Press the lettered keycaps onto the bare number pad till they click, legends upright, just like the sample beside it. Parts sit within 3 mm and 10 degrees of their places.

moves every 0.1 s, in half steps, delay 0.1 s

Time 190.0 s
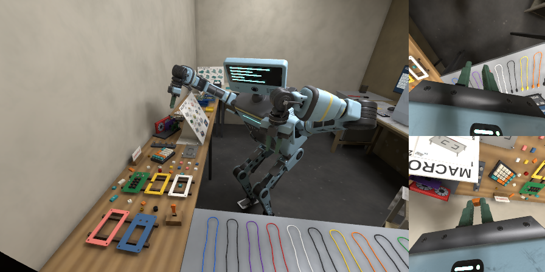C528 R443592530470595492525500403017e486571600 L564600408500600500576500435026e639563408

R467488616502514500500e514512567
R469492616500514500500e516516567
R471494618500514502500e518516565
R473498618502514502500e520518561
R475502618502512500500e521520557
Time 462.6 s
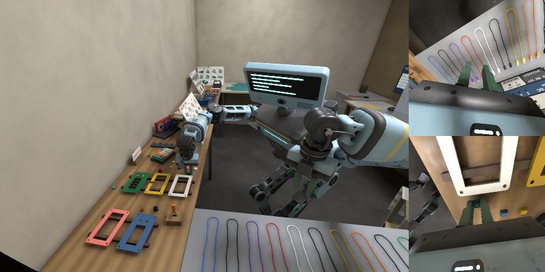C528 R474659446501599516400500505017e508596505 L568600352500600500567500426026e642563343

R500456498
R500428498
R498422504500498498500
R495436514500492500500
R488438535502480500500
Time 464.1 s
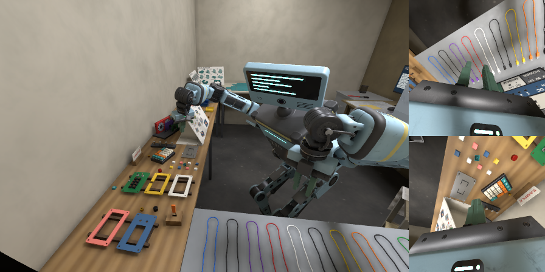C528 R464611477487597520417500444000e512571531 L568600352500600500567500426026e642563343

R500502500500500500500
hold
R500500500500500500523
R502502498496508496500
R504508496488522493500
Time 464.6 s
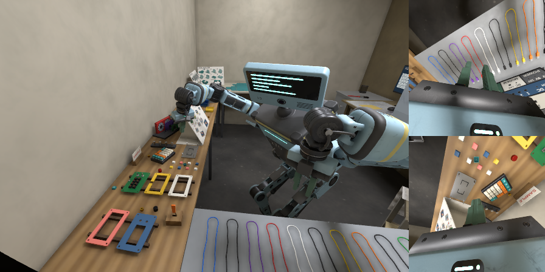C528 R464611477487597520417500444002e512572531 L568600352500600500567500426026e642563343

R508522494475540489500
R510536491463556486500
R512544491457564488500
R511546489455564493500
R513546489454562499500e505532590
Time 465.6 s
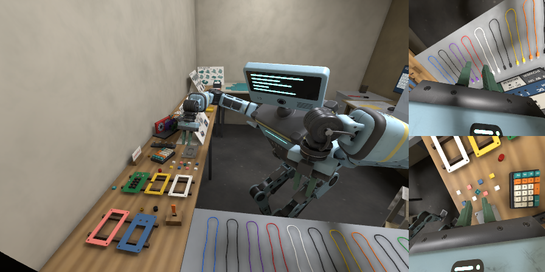C528 R469631472482590461409499541023e513587563 L568600352500600500567500426026e642563343

R512540491471550522500e508538532
R511538489473548522500
R510540491475548523500
R508540492480548527500
R508538492482546527500
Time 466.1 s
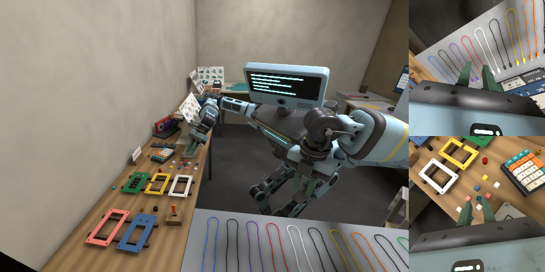C528 R472643470445571457438500578023e514597570 L568600352500600500567500426026e642563343

R506530492485538525500e475534451
R502522494491528519500e479516455
R500516496495520512500e486510463
R498510498496512508500
R498508500
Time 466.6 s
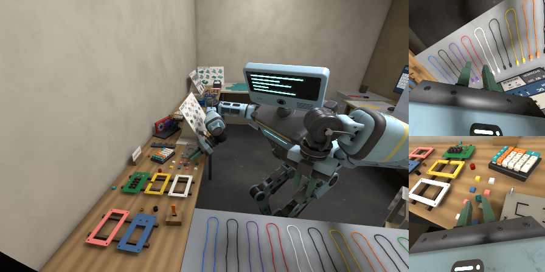C528 R474650468420553471466500594023e509604559 L568600352500600500567500426026e642563343

R498506500500502502500
hold
hold
hold
R488506499500496500500
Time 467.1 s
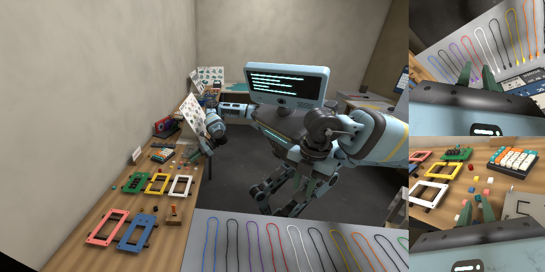C528 R473652468419551473468500595023e508606557 L568600352500600500567500426026e642563342

R478516495500492500500
R474524494
R473524492
R484516493
R492508496
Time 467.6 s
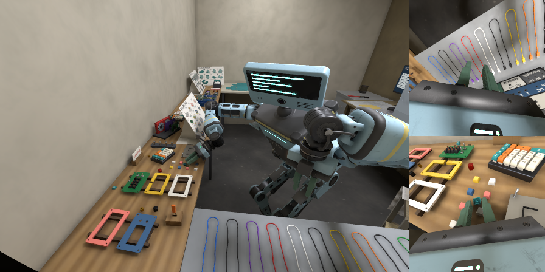C528 R468656467420551470465500594023e508608558 L568600352500600500567500426026e642563342

hold
hold
hold
R500500500500500500477
hold
hold
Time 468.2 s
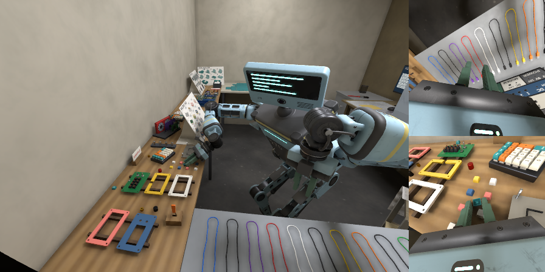C528 R467657466420551470465500594018e508609557 L568600352500600500567500426026e642563342

hold
R500494500
R500482500
R500476498502494496500
R502476496505482488500e507466520
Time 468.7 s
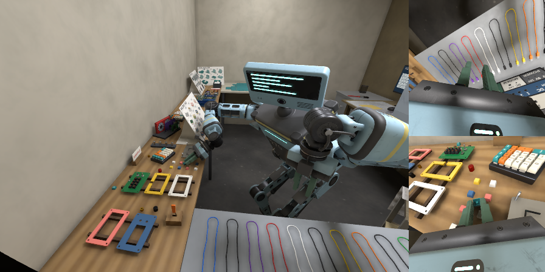C528 R467655466420552469464500593017e508608557 L568600352500600500567500426026e642563342

R502482492511468481500e512458529
R503488490517454475500e516454531
R503492488518448471500
R503494488518450473500
R501496488521452479500
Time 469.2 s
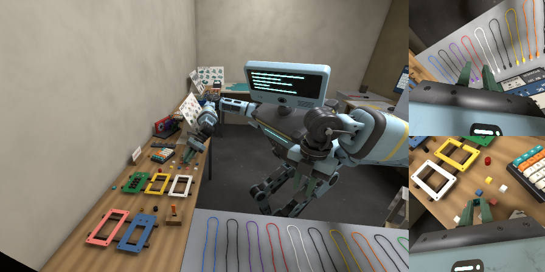C528 R468651463448571453433499574017e511597563 L568600352500600500567500426026e642562342

R501496488523452481500
R503498488525452483500
R503498488527448484500
R505498486533442486500
R505500486539436488500
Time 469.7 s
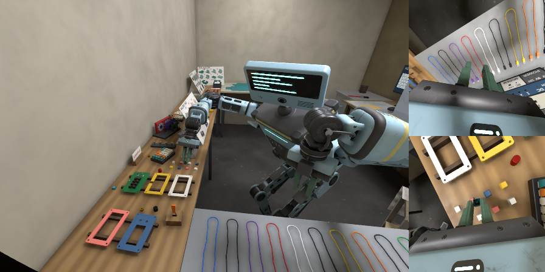C528 R468650460483588456406500535017e509591556 L568600352500600500567500426026e642562342

R505500484542434494500
R505500484540434500500
R505498484540434506500
R503498484541434510500
R503500484541434516500
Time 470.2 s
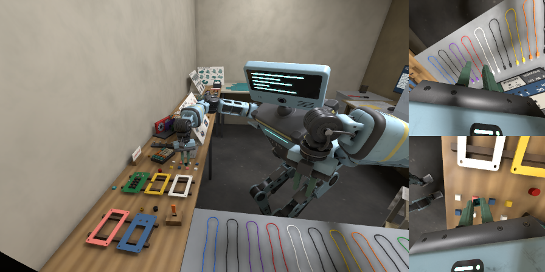C528 R469649455503599490404500473017e506590531 L568600352500600500567500426026e642562342

R503502484537434520500
R503500484533434524500
R501502484532434528500e516472461
R503502484526434533500
R503502484522436535500
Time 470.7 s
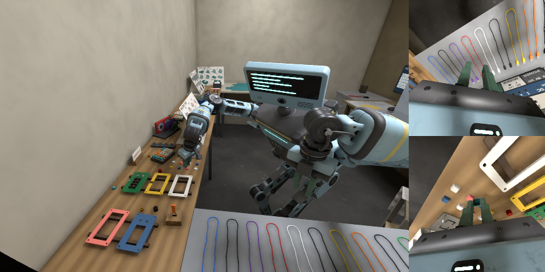C528 R470650451476595518439500421017e509585513 L568600352501600500567500426026e642563342

R503502484516436537500
R505508486512438535500
R505512488508448530500
R503516490503460524500e495504518
R502520494501478514500e491522511
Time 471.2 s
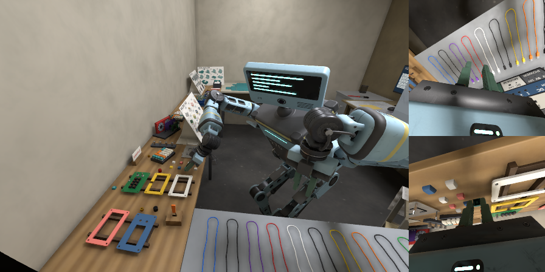C528 R471652447439579506491500400017e510579514 L568600352500600500567500426026e642563343

R500524498e490528505
R500516500
R500508500
hold
hold
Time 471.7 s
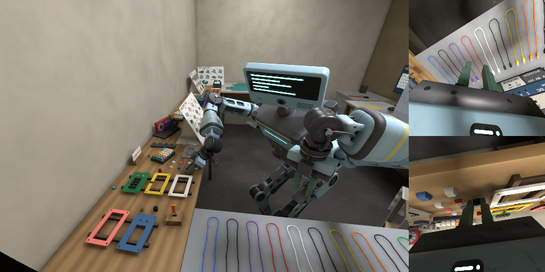C528 R471656446436577502497500400017e508583516 L568600352500600500567500426026e642563343

hold
R500502500
R500504500
R500506500
R500506500
R500506500
R500500500
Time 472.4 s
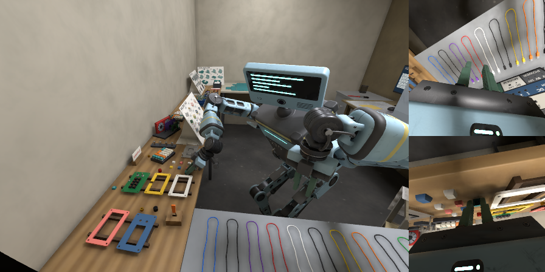C528 R471657446436577502496500400017e508584516 L568600352500600500567500426026e642563343

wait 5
R500502500
hold
R502504500
R506504500
R508504500
R510506499
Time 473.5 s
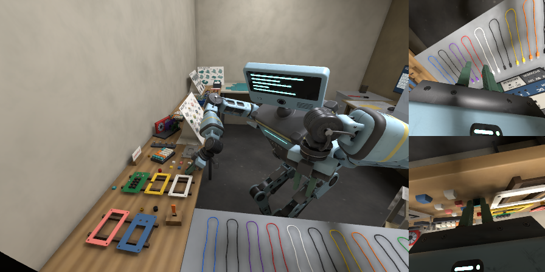C528 R472657446435576502496500400017e508584516 L568600352500600500567500426026e642563343

R510506501
R512508501
R512508501
R512510499
R510510499
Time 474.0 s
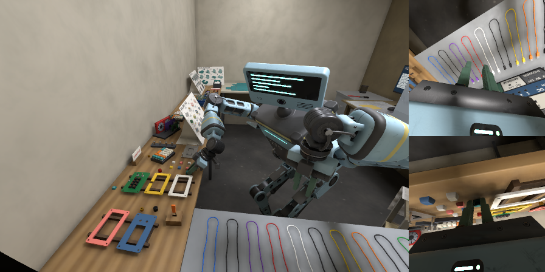C528 R473657446435576502496500400017e508584516 L568600352500600500567500426026e642563343

R510508499
hold
hold
R504506500
hold
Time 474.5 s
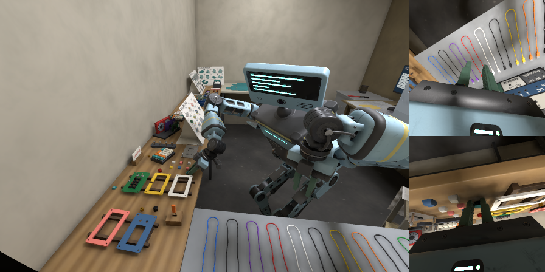C528 R475658446435576502496500400017e508584515 L568600352500600500567500426026e642563343

hold
R500500500500500500500
hold
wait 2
R500500500500500500511
hold
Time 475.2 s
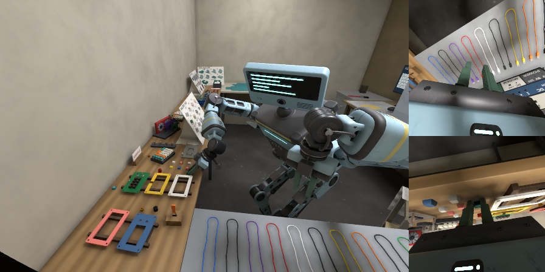C528 R475658446435576502496500400017e508584515 L568600352500600500567500426026e642563343

hold
hold
R502496500
R510490499500500498500
R518482499
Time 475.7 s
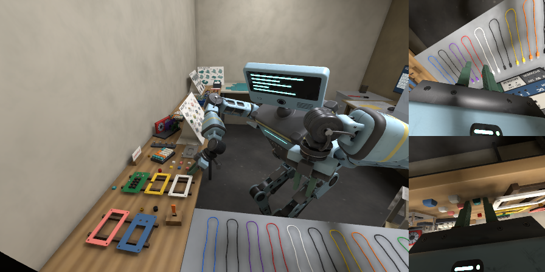C528 R475657446435576502496500400028e508584515 L568600352500600500567500426026e642563343

R520474501
R516474501
R510482499
R506492498
R502496500
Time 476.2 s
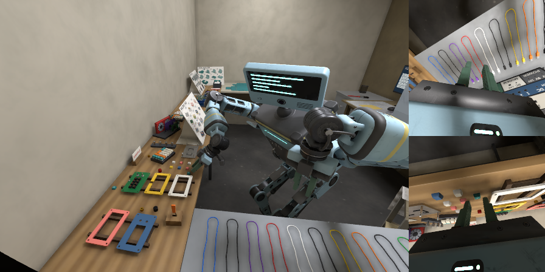C528 R479652446436577502496500400028e509580516 L568600352500600500567500426026e642563343

R500498500
hold
hold
R482502501499502474497
R468502502499502454497
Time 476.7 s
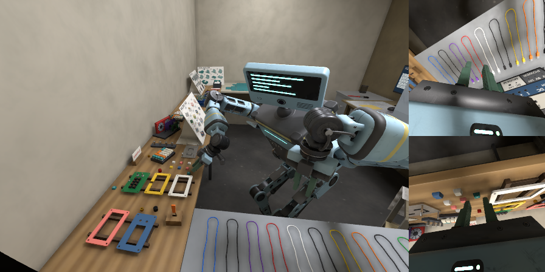C528 R479651446438578502496500400027e510580516 L568600352500600500567500426026e642563343

R476500503498502466500
R492500500
R500498498500500498500
hold
hold
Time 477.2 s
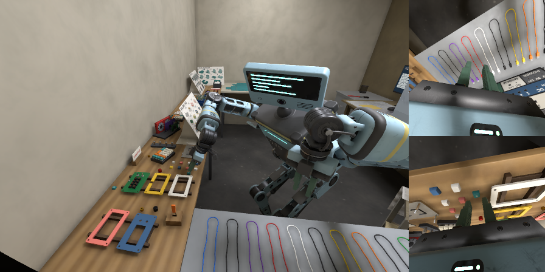C528 R475651446455589502495500400025e508583519 L568600352500600500567500426026e642563343

hold
hold
R494520500499502478500
R490536501498502458500
R490536503498502470500
R494526502499502490500
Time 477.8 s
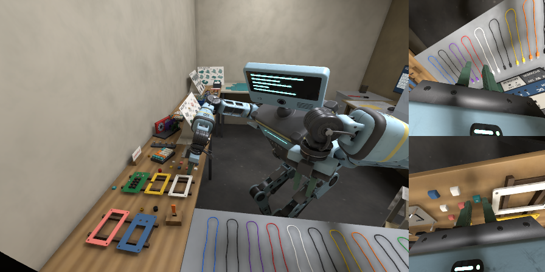C528 R474656447472596502494500400025e507587519 L568600352500600500567500426026e642563343

R498512500
hold
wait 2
R500502500
R500504498
R500506500
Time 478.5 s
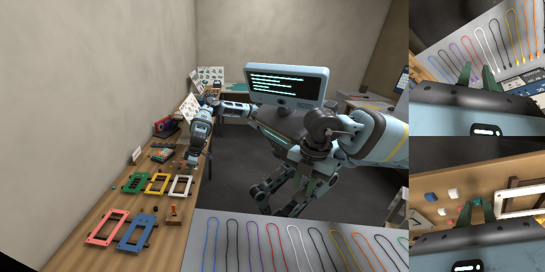C528 R473659447474597502493500400025e506590519 L568600352500600500567500426026e642563343

R500504500
R500500500
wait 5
R498500500
R496500500
hold
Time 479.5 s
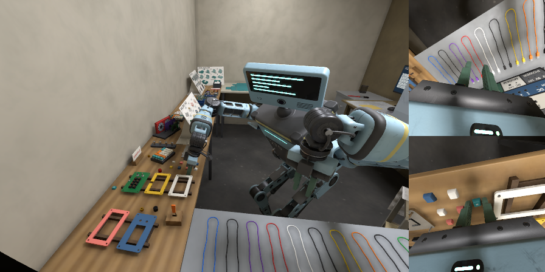C528 R473659446474597502493500400025e506590519 L568600352500600500567500426026e642563343

hold
hold
R500500500500500500475
hold
hold
hold
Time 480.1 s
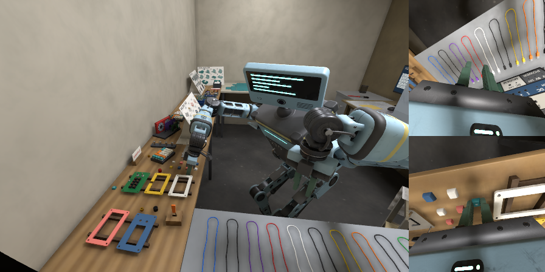C528 R473659446474597502493500400017e506591519 L568600352500600500567500426026e642563343

R502494500
R504480500
R504458500
R502432500
R498422506
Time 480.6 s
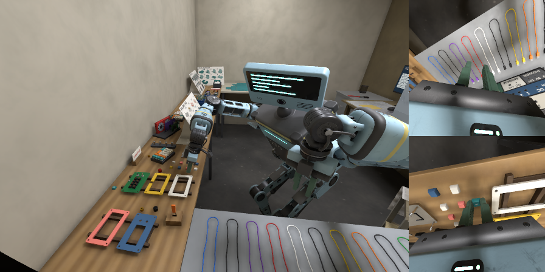C528 R473652446474597502494500400017e507588519 L568600352500600500567500426026e642563343

R495432514500498500500
R490436531500496500500
R487422551500496502500
R482412569500494502500
R480412575500492502500e516460567
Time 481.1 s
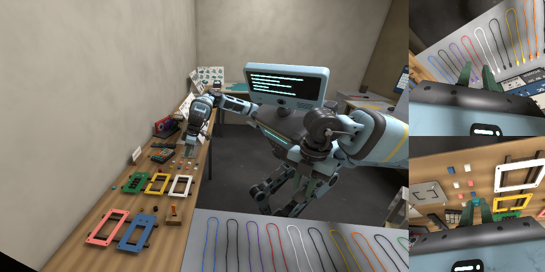C528 R471631455473596501496500400017e509579527 L568600352500600500567500426026e642564343

R479414579500494502500
R481418581500494502500e512488563
R479420581500492502500e512498563
R477422583502492502500
R477420585502492502500
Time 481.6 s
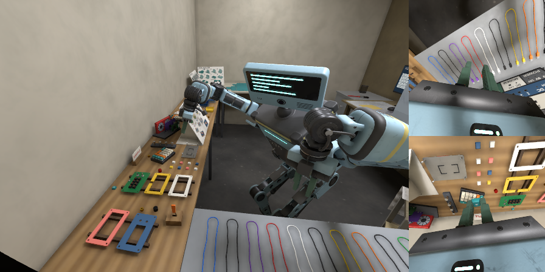C528 R465608478471596498504499400017e512573546 L568600352500600500567500426026e642564342

R477424587500492502500
R477426589500494504500
R475430592500494504500
R479440583500492502500
R482452569500494502500
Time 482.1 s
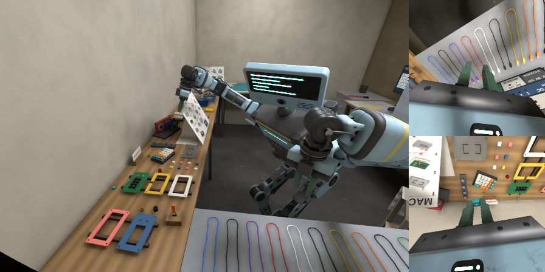C528 R459587503468595496512499401017e518570559 L568600352500600500567500426026e642563343

R487466551502496502500
R490480533
R495490518500498502500
hold
R500500500500500500500
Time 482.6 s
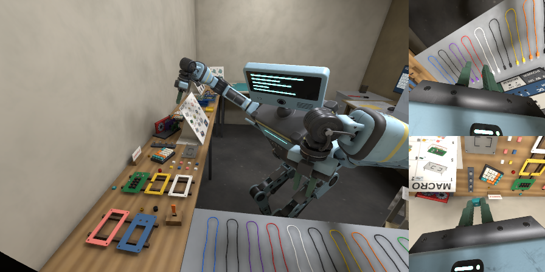C528 R456581513467594495515500401017e520569563 L568600352500600500567500426026e642563343

hold
hold
hold
hold
B500498500
B500495500
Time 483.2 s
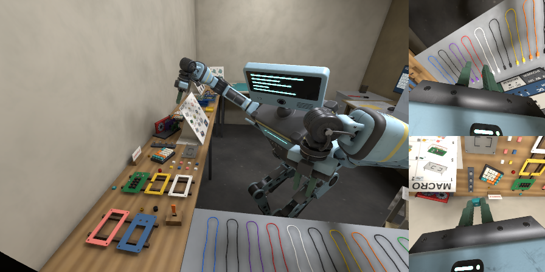C528 R456581513468594495515500401017e520569563 L568600352500600500567500426026e642563343

B499492500
B499488500
B499485500
B499482500
B499479500
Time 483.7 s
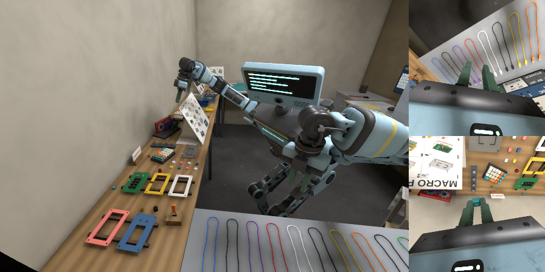C528 R455581519468594495515500401017e519569568 L566600357500600500567500426026e640563347

B499476500
B498473500
B498471500
B498469501
B498467501
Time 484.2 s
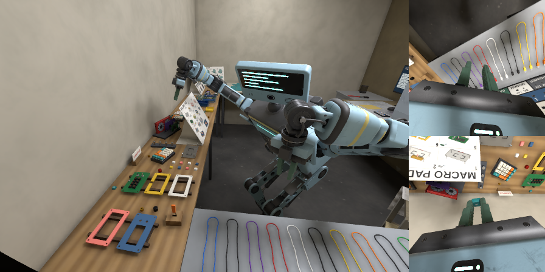C528 R450581532468594495515500401017e514569581 L562600371500600500567500426026e636563361

B498465500
B498464500
B498464500
B497463500
B497462500
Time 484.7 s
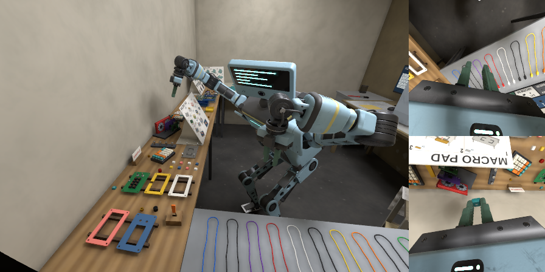C528 R443581551468594495515500401017e508569599 L555600390500600500567500426026e630563379

B498461500
B498462500
B498463500
B498464501
B498465501
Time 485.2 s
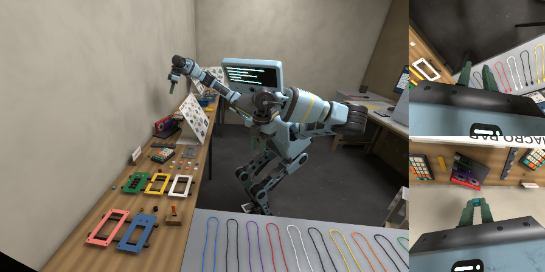C528 R437581571468594495515500401017e501569619 L549600410500600500567500426026e623563399

B497466500
B497467500
B498469500
B499472500
B499474500
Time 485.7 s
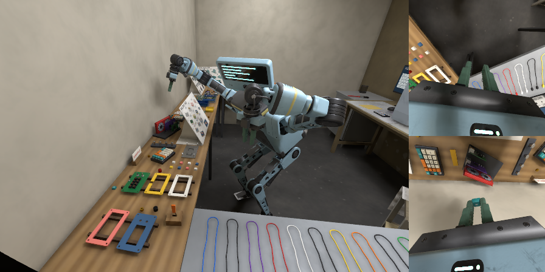C528 R431581588468594495515500401017e495569637 L543600427500600500567500426026e618563417

B498477500
B498480500
B499483500
B500486500
B500489500
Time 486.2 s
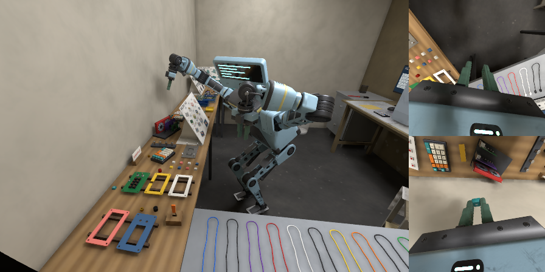C528 R427581599468594495515500401017e492569649 L540600438500600500567500426026e614563428

B499492500
hold
hold
hold
hold
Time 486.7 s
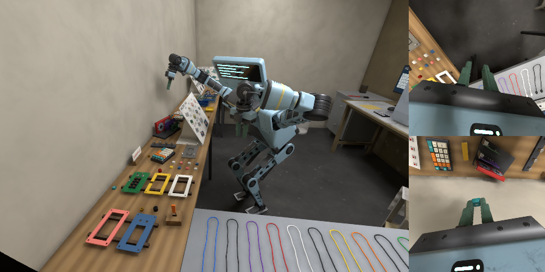C528 R427581601468594495515500401017e490569652 L539600441500600500567500426026e613563432

hold
R497516520500502500500
R494536540500504498500
R490560563500508496500
R488576577500510496500e505558556
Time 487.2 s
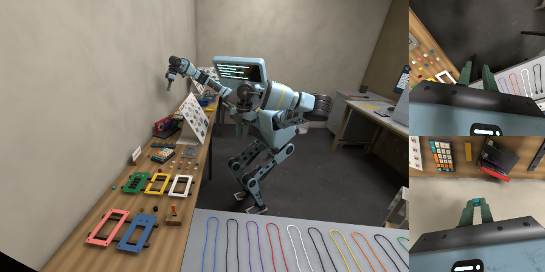C528 R426586607468595495513500401017e491571655 L539600440500600500567500426026e613563432

R489586579500512496500
R490588577502512496500
R492590573502512496500
R492594571500514496500
R492598567500514498500
